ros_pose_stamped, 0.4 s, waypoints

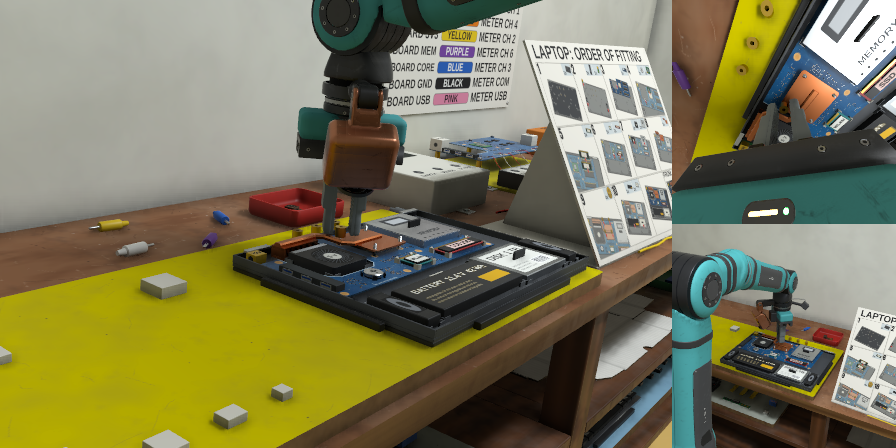R 625 -114 855, 0 0 -100, -87 -49 0, 18. Camera 317 675 1086, 36 -90 -27, -91 -39 10
pose: {position: {x: 0.6246, y: -0.1140, z: 0.8552}, orientation: {x: 0.864, y: -0.504, z: 0.000, w: 0.000}}
gripper: {position: 0.0175}

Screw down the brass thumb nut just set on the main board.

pose: {position: {x: 0.6246, y: -0.1135, z: 0.8559}, orientation: {x: 0.969, y: -0.247, z: 0.000, w: -0.001}}
gripper: {position: 0.0000}
